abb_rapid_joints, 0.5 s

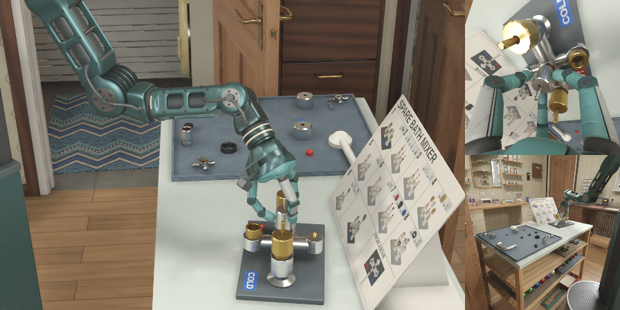R joints 64 22 78 -31 -59 -122, 278 -500 125, 15 -23 -96, 36 92 -17, 40, tips 0 -29 152, 24 14 153, -24 14 152. Torso joints 811. Base. Camera -717 -1299 956, 64 60 -48, 68 -73 -1
MoveAbsJ [63.6,22.2,78.0,-31.5,-58.9,-122.4], vmax, fine, tool0;
g_MoveTo 39.6;
Set_thumb [0.0,-28.6,152.4];
Set_index [24.4,14.1,152.8];
Set_middle [-23.8,13.8,152.2];
Set_torso [811.0];
Set_base [0.0,0.0,0.0];

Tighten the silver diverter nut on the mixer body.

MoveAbsJ [62.2,25.7,73.4,-37.1,-69.5,-104.4], vmax, fine, tool0;
g_MoveTo 28.1;
Set_thumb [0.0,-22.6,151.4];
Set_index [17.4,10.1,150.8];
Set_middle [-15.5,9.1,150.9];
